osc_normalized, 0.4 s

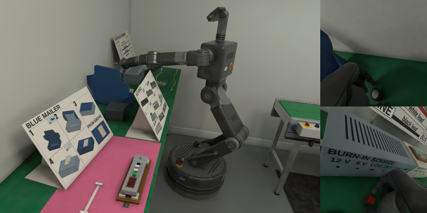R 578 38 20, 0 0 -100, 98 -18 0, 17, tips 15 24 124, 15 69 125, 6 44 74, -10 40 66, -22 39 60. L 649 395 17, 0 0 -100, -20 -98 0, 25, tips 15 -19 124, 16 -75 125, 6 -44 74, -10 -40 66, -21 -39 59. Base. Camera -587 1603 726, 49 -75 -44, -81 -57 8

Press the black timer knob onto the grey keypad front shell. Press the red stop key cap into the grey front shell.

[0.000, 0.000, 0.000, 0.000, 0.000, 0.000, 0.78, -0.001, 0.027, 0.001, 0.001, -0.034, 0.001, 0.000, 0.000, 0.000, 0.000, 0.000, 0.000, 0.000, 0.000, 0.000, -0.002, 0.000, 0.002, 0.000, 0.000, 0.000, 0.85, 0.000, -0.066, 0.000, 0.000, 0.068, 0.001, 0.000, 0.000, 0.000, 0.000, 0.000, 0.000, 0.000, 0.000, 0.000, 0.000, 0.000, 0.000]
